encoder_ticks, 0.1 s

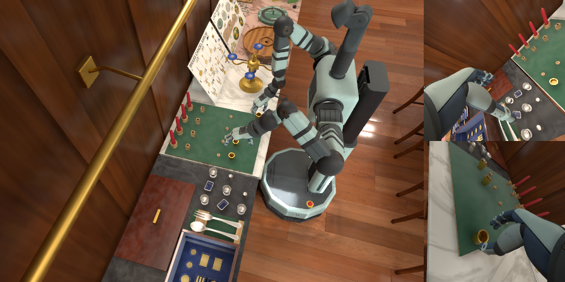R joints 131 -9 23 139 3 44 -14, 352 -43 73, 0 0 -100, 83 55 0, 43, tips 13 11 104, 20 67 105, 6 67 105, -8 34 55. L joints 170 70 47 115 83 -11 -50, 423 370 355, 0 0 -100, -100 -1 0, 81, tips 13 10 103, 18 -89 104, 3 -89 105, -11 -90 102. Torso joints 716. Base. Camera 388 1034 1344, 12 -55 -83, -98 -19 -2
3542,1947,2312,3632,2088,2547,1891,43,13,11,104,20,67,105,6,67,105,-8,34,55,3985,2846,2587,3351,2997,1918,1478,81,13,10,103,18,-89,104,3,-89,105,-11,-90,102,716,0,0,2048

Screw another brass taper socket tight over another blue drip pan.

3482,1945,2291,3607,2075,2577,1863,43,13,12,104,20,67,105,6,67,105,-8,34,55,3984,2845,2587,3350,2996,1919,1479,81,13,10,103,18,-89,104,3,-89,105,-11,-90,102,716,0,0,2048
